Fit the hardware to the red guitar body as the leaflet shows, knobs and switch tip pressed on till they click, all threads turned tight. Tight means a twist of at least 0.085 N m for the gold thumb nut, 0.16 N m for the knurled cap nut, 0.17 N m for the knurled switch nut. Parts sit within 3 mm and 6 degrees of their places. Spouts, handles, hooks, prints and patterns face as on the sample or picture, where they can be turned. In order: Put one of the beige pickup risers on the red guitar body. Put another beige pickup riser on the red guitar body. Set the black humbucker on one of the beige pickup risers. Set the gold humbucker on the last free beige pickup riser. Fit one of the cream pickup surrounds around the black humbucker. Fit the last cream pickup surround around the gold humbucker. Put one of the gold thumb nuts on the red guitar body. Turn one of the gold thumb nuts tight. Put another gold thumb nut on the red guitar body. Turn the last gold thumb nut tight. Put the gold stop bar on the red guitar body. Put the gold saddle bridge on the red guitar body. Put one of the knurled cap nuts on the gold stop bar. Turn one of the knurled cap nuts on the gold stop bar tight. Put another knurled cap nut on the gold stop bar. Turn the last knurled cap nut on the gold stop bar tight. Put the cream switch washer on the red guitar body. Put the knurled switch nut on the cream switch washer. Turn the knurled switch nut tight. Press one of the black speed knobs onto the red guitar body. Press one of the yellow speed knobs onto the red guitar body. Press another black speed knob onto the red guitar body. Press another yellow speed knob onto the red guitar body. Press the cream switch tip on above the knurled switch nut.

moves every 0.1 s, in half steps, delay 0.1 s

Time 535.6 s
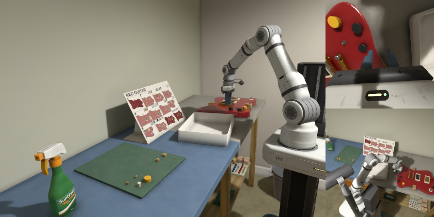C515 R605597617500600500442500419035e632490544

R422476387
R420480387498498500500
R420482387
R420482387
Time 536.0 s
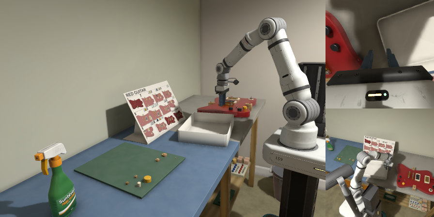C515 R589592594500600500443500418035e629483528

R420484385500498500500
R420486385
R420488385498498500500
R420488387
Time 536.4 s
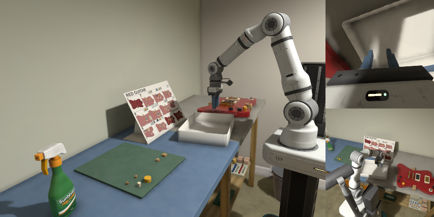C515 R572589571501600501443501418035e627479516

R418490388498498502500
R418492386
R420494385
R420498385498498500500
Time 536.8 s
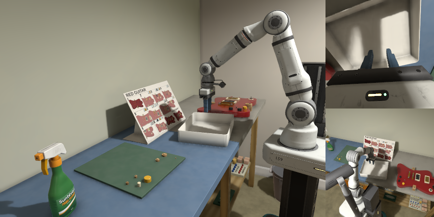C515 R556587548500600501444501417035e624478508

R418502386
R416506386
R418508386
R418512386498498500500
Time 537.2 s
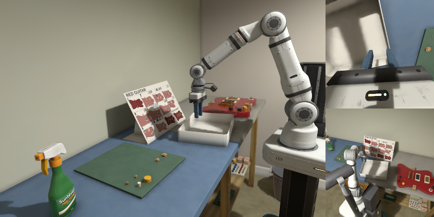C515 R539587525500600500445501417035e617480502

R418516386
R418520388
R418520388500498502500
R418522388
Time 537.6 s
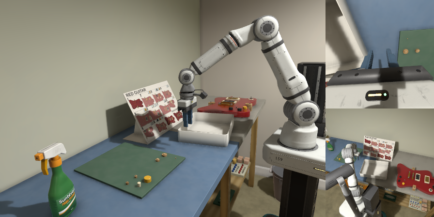C515 R523590502501600500446501416035e605484496

R418524386
R418526386498498500500
R418526388
R420528389
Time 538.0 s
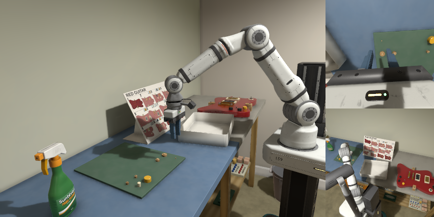C515 R507595479500600501447501415035e591493487

R420530387
R420534387500498502500
R422536391
R429536401498498500500
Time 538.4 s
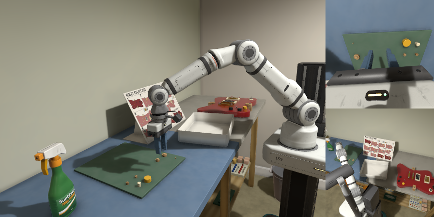C515 R490601457500600501448501415035e577507476

R438536414
R453536437
R469534458
R485520481
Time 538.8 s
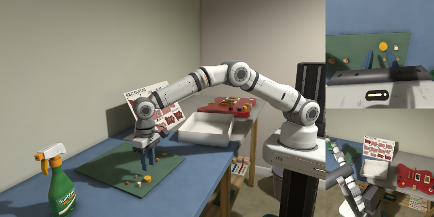C515 R479608441501600500448501415035e566525466

hold
hold
hold
hold
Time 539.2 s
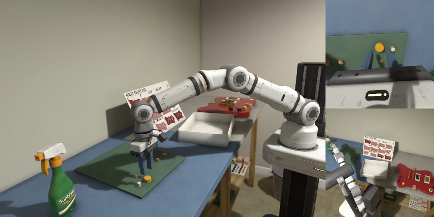C515 R478610440500600500448500415035e564529465

hold
hold
R502498500
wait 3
R500510500
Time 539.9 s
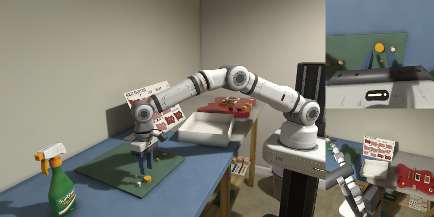C515 R478610439500600500448500415035e565528465

R500522500
R500536500
R502540500
R502536502
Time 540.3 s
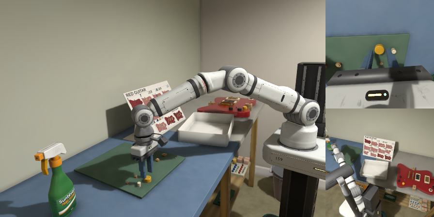C515 R478615439500600500448500415035e564530465

R500524502
R498510500
R500502500
hold
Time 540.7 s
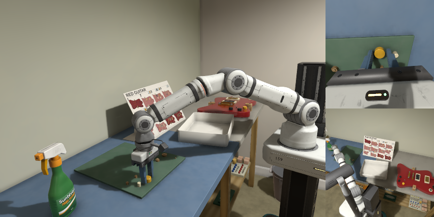C515 R478619440500600500448500415035e563532464

hold
R500500500500500500483
hold
hold
hold
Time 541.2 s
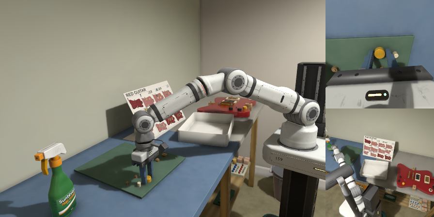C515 R478619440500600500448500415028e563532464

hold
hold
R500480500
R502460504
R516440523
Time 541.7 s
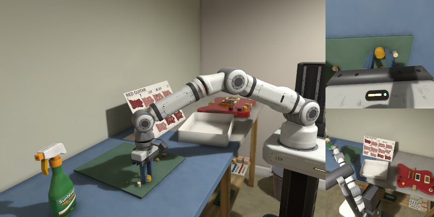C515 R478617439500600500448500415027e563531464

R536436548
R555436574
R569444591
R573454601
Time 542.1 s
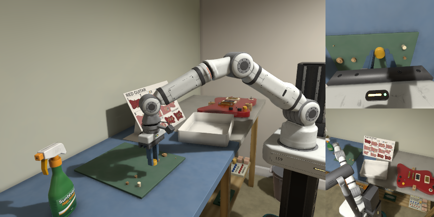C515 R486605450500600500448499415027e570517470

R576460605
R578464605
R580466605
R578468607
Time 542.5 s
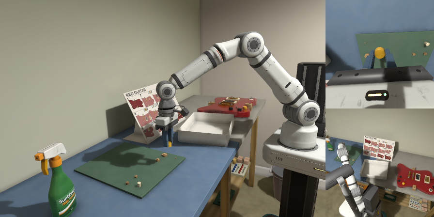C515 R502597471500600499448499415027e584499481

R578470607
R578472607
R578474607
R578474609
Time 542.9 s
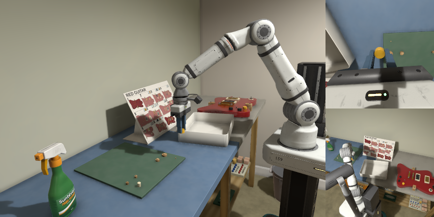C515 R518591493500600499448499415027e598488490

R578476609
R578478607
R578480607
R578482609
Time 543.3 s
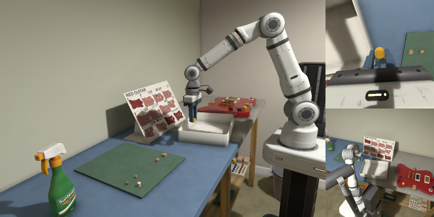C515 R534586514500600499448499415027e612481497

R578484611
R578488611
R578492611
R578496611
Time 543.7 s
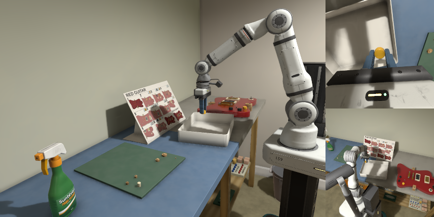C515 R551583536500600499448499415027e623478502

R578500611
R578504611
R578506611
R578508611
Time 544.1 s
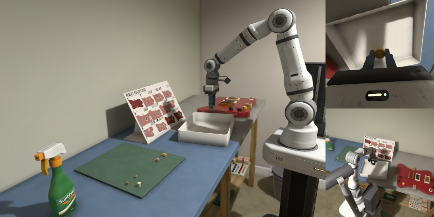C515 R567583558500600499448499415027e629477507

R578510613
R578510613
R578512613
R578514611
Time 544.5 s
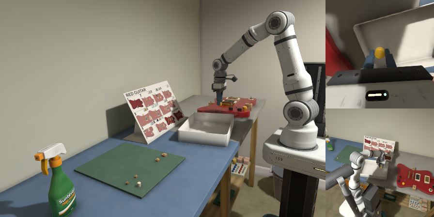C515 R583585580500600499448499415027e631478515

R580516611
R578516613
R578516613502502500500
R578518613
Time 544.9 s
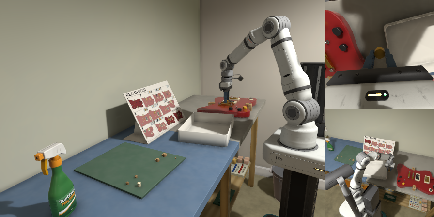C515 R600588602500600499448499415027e633482527

R580518611
R578522611
R576524609
R569526601
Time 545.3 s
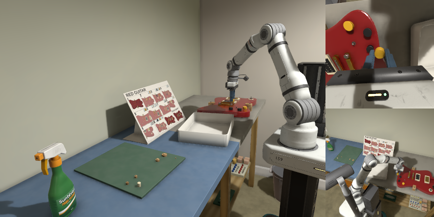C515 R616592623499600499447499415027e636488542

R562528588
R545530563
R527528540
R511516519
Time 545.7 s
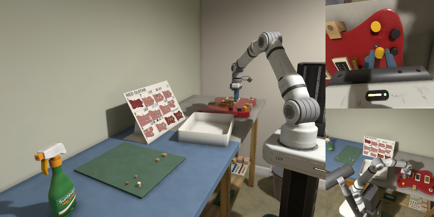C515 R627598639499600500447499415027e640497555

hold
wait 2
R500500500
R500502500
R500510500
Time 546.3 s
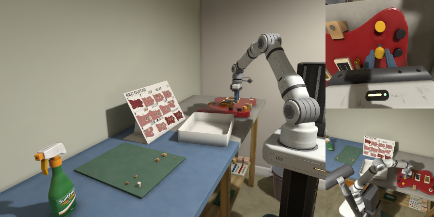C515 R628599640500600500447500415027e640499557

R500520500
R500528500
R500532500
R498528500
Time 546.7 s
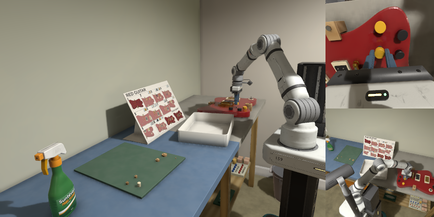C515 R628604640500600500447500415027e640501559

R498522500
hold
hold
R500500500
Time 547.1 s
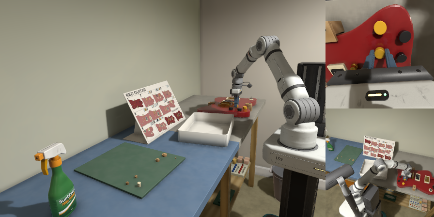C515 R628608641500600500447500415027e640502561

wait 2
R500504500
R500510500
R500516500
R500516500
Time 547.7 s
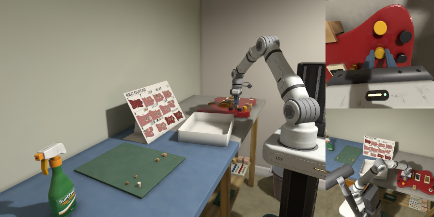C515 R628609641500600500447500415027e640503561

R500520500
R500526500
R500532500
R500536500
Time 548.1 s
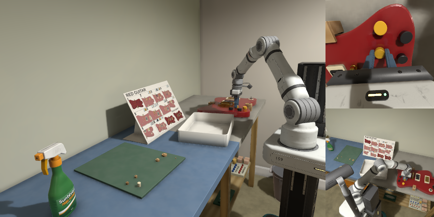C515 R628609641500600501447500415027e640503561

R500536500
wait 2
R500522500
R500508500
R500502500
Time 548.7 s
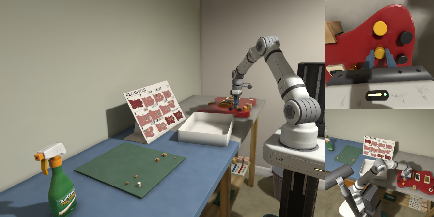C515 R628609640499600501447500415027e640503561

R500498500
R500496500
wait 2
R500496500500500500510
R500496500500500500508
hold
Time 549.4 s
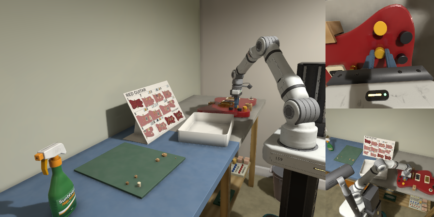C515 R628609640500600500447500415027e640503561

hold
hold
hold
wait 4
R498502500
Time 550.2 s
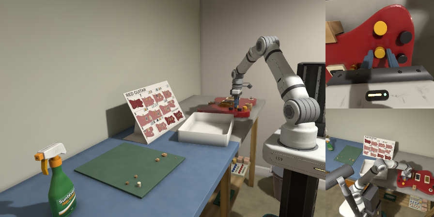C515 R628609641500600500447500415035e640503561

hold
hold
hold
R498480496
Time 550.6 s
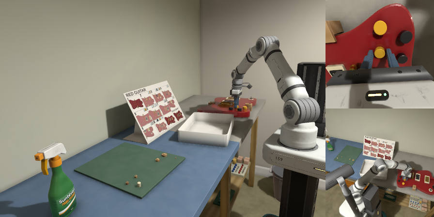C515 R628609641500600500447500415035e640503561

R493460488
R473448464
R453452437500498500500
R434458413
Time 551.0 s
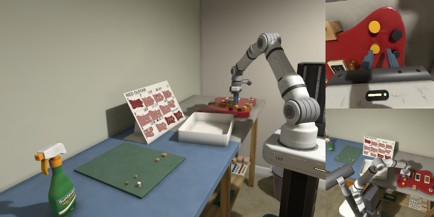C515 R625601636500600500447500415035e639499557

R425464399500498500486
R420470391
R420474389500498500500
R420478389
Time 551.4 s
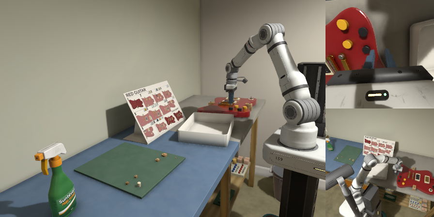C515 R609594616500600501448500414022e635488541

R418480392498498502500
R418484390498498502500
R418484390
R418484390500498500500
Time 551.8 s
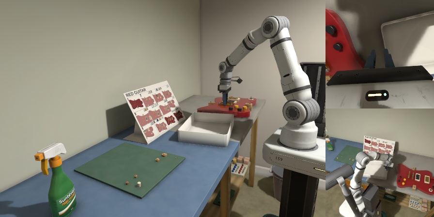C515 R593590593499600501450500414021e631482526

R416486390
R416488390498498502500
R416488390498498502500
R418488390
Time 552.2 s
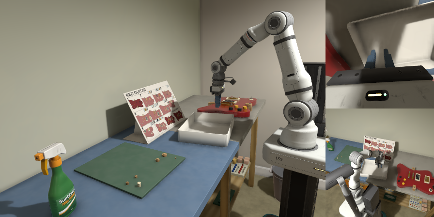C515 R576588571499600501451501413021e630478514

R416490390
R416492390498498502500
R416494390
R416498388500498502500
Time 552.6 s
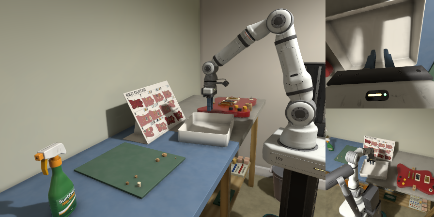C515 R559586549499600501452500412021e627477506

R414502388
R414504388498498500500
R416508390498498500500
R416510390498498502500
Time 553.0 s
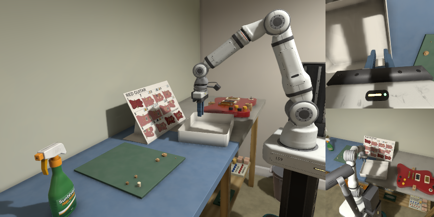C515 R542586526499600501453501412021e620479501

R414514390
R414516390498498502500
R414518390
R416520390500498502500
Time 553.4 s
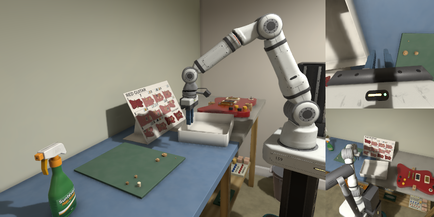C515 R525589504498600501454500411021e608483496

R416522390
R416524390500496500500
R414524390
R416524390498498502500
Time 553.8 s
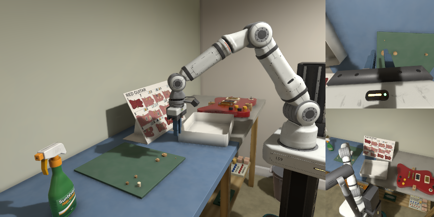C515 R509593482499600502455501411021e594490488

R416526390
R418528392498498502500
R418530392
R418530392500498502500
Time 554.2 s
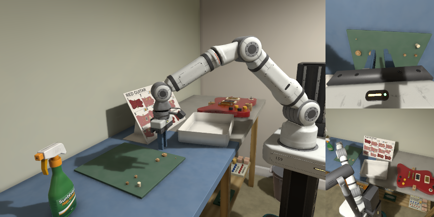C515 R492598460498600501456500410021e580503477

R420532393
R427534403500498502500
R434536417
R452534439
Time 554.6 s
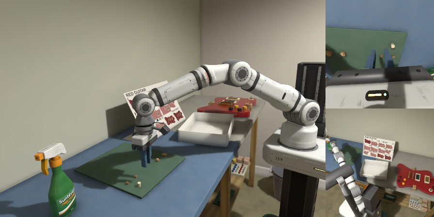C515 R476605439497600502457501410021e567524465

R469532460
R487518481
hold
hold
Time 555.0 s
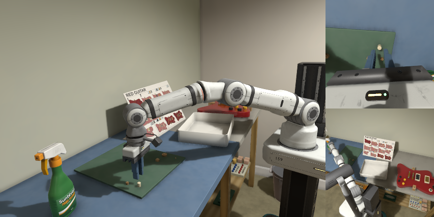C515 R471610431497600502457500410021e560542460

hold
hold
hold
R500510500
R500522500
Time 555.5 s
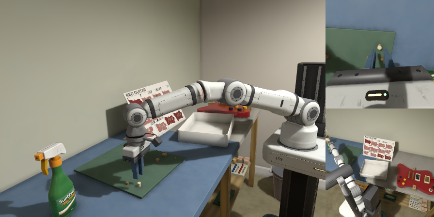C515 R471610432497600502457500410021e560541460

R500536500
R498540500
R500534502
R500524502
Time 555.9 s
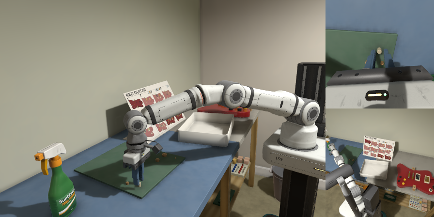C515 R470617432497600502457500410021e560544460

hold
R500504500
hold
hold
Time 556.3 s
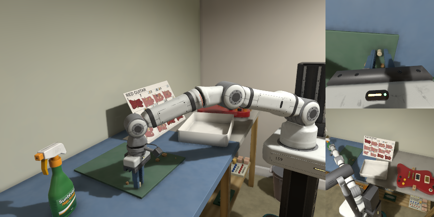C515 R470619432497600502457500410021e559544460

hold
hold
R502498500
hold
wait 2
